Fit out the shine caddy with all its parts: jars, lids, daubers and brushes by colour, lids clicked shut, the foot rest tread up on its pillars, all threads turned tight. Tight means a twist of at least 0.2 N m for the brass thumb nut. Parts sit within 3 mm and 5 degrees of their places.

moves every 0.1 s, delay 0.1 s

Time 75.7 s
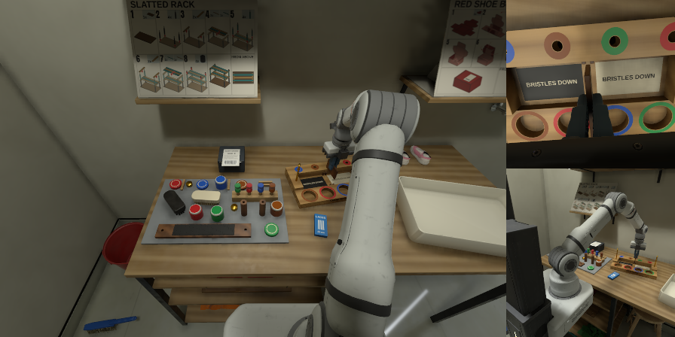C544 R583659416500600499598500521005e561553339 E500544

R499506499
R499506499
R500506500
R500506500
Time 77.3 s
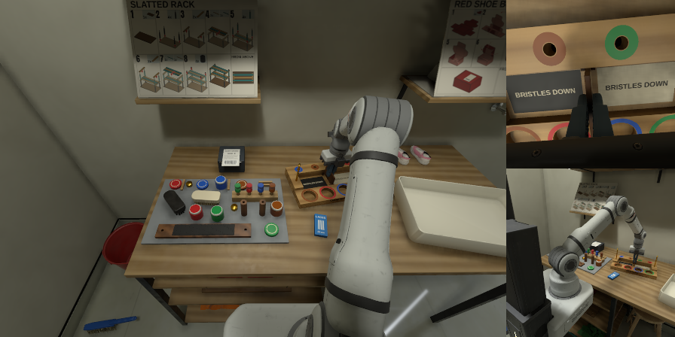C544 R582669415500600500598500520005e562557342 E500544

R500505500
R500503500
hold
hold
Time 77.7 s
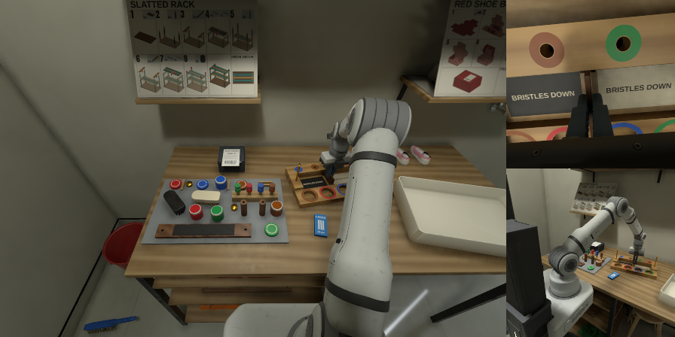C544 R582671416500600500598500520005e562558343 E500544

R500500500500500500511
hold
hold
hold
R500500499
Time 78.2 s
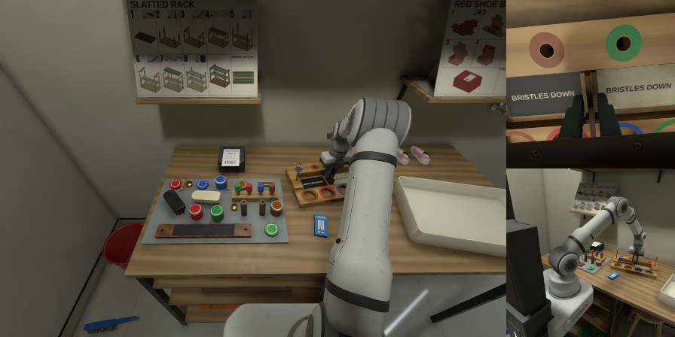C544 R582671416500600500598500521016e562558343 E500544

hold
hold
hold
R500488500
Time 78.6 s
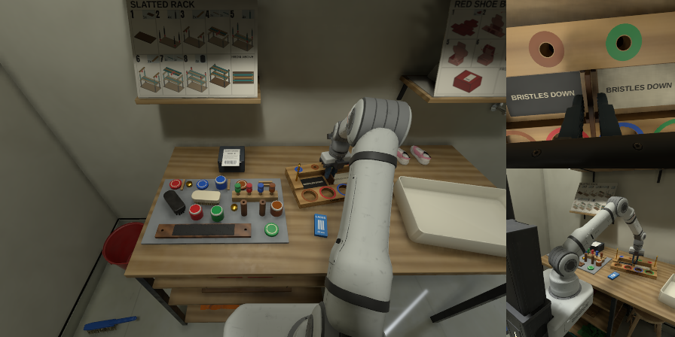C544 R582671415500600500598500520016e562558343 E500544

R499475500
R496460499
R490453498
R480451496500499500500
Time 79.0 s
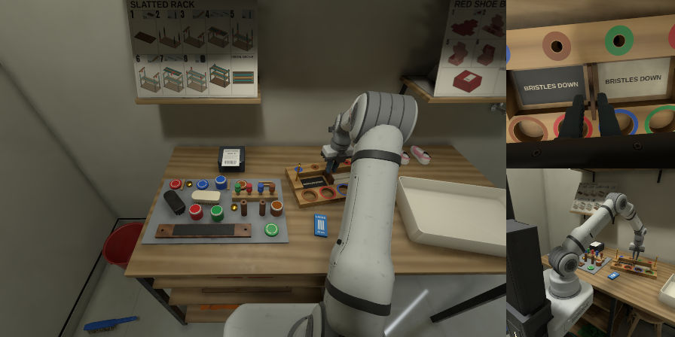C544 R581660415500600500598500520016e561553340 E500544

R469455493500498500500
R459464491500497500500
R452473490500497500540
R448482489500496500540
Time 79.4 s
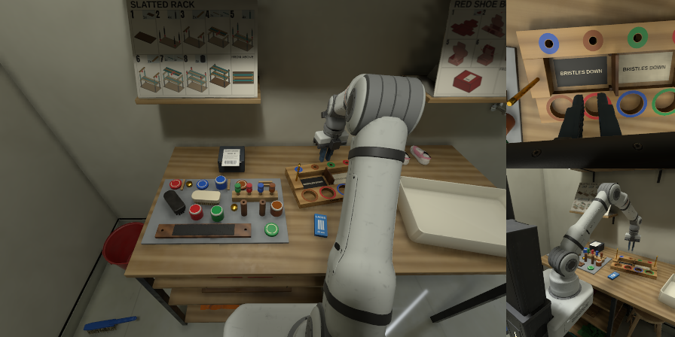C544 R568643412501600500597499523016e554543332 E500544

R446487488500495501540
R445492488500495501538
R444496488499495500500
R444499488499495500500
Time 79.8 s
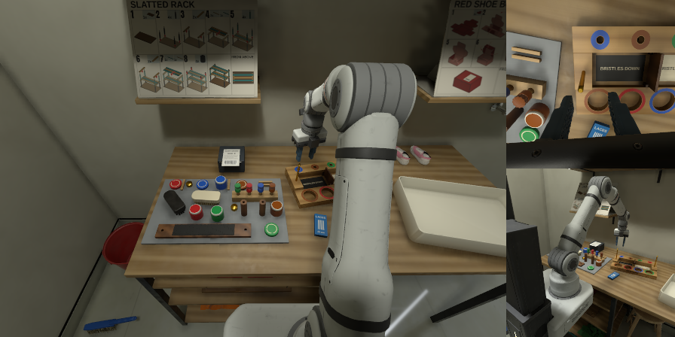C544 R547639408500600501596499529046e543536326 E500544

R444502488500494500500
R444504488500494501500
R444505488500494501500
R445507488500494501500
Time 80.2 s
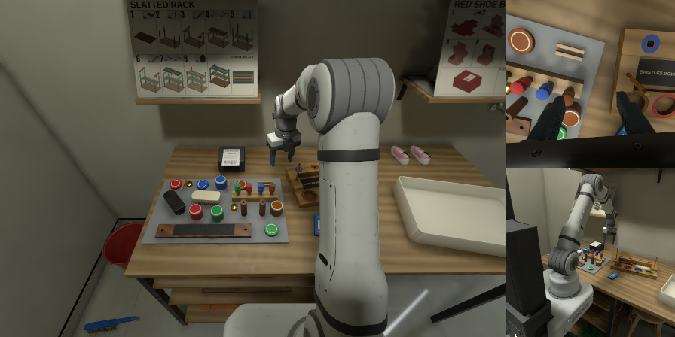C544 R524640403501600500593499537061e534534323 E500544

R445508488500494500500
R445509488500494500500
R444510489499494500500
R445510489499494501500
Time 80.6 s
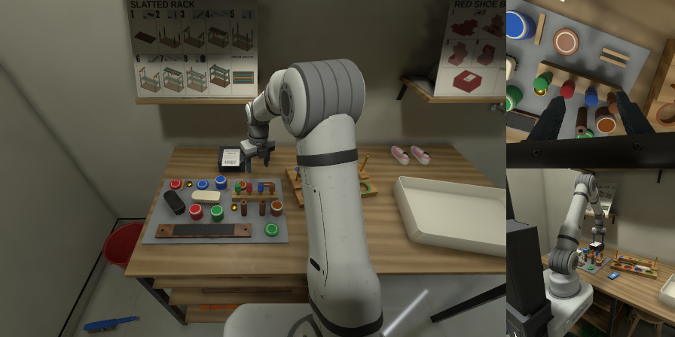C544 R502643398501600501589499545061e524534322 E500544

R445509488500494501500
R445510488500494501500
R445510488500494500500
R445510489500494500500
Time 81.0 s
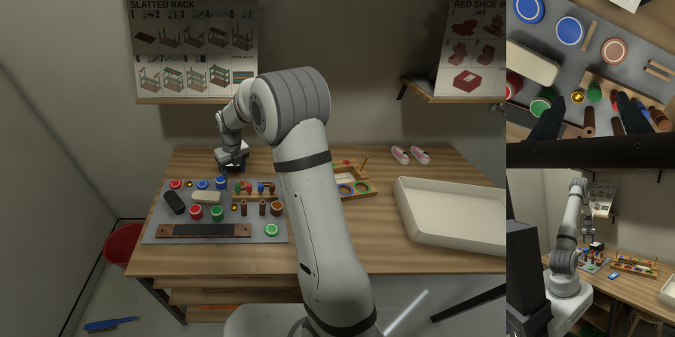C544 R479647393500600500585500552061e513537322 E500544

R445510488500495501500
R445509488500495501500
R445510488500495501500
R445510488500495500500
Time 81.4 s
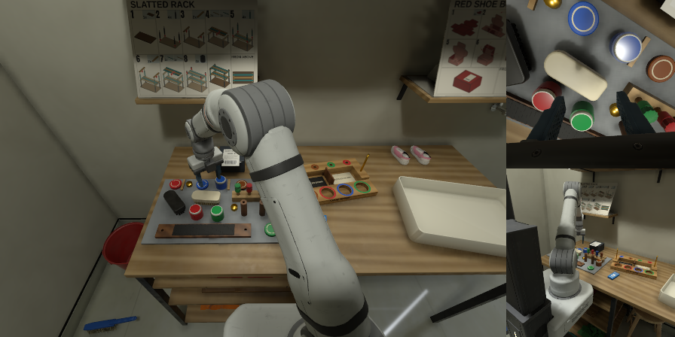C544 R457651388500600500581500558061e502542322 E500544

R446510488500495500500
R447510489500496500500
R450510490500496501500
R458510491
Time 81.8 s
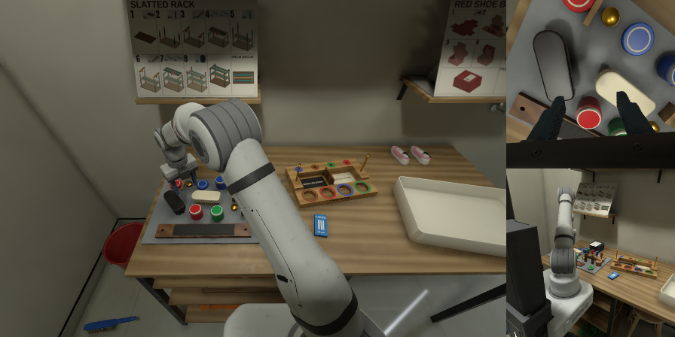C544 R435655383501600500577499563061e489549322 E500544

R468510492500498501500
R479510495
R488510498
hold
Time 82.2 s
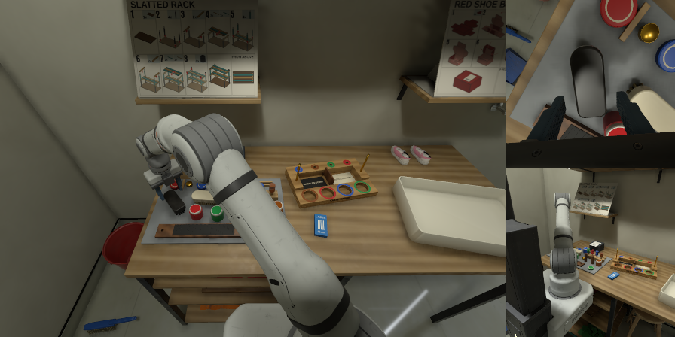C544 R423659380500600500576500565061e482556322 E500544

R500502500
hold
hold
hold
R500508501500499500500
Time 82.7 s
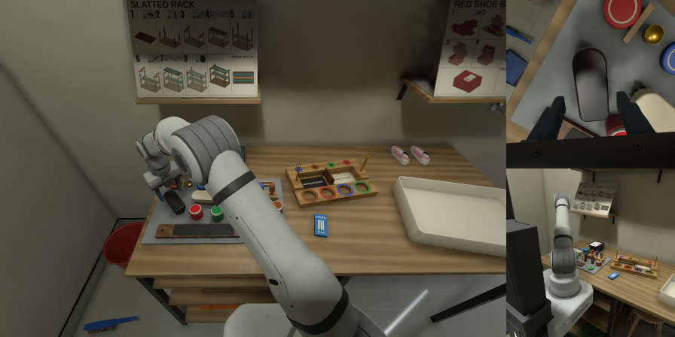C544 R423661380500600500576500565061e481557322 E500544

R500517502
R500524502
R500522501
R500517500
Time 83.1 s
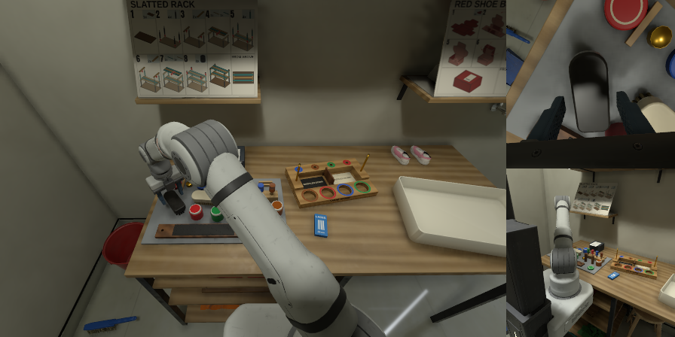C544 R423667381500600500575500566061e479560324 E500544

R500512500
R500506500
hold
hold
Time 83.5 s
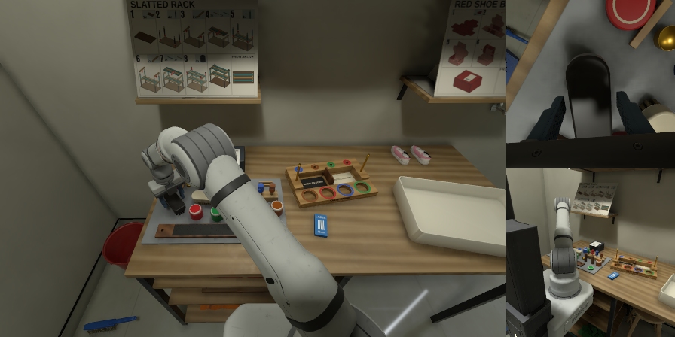C544 R423672381500600500575500566061e478563325 E500544

R500500500500500500474
R500500500
hold
hold
hold
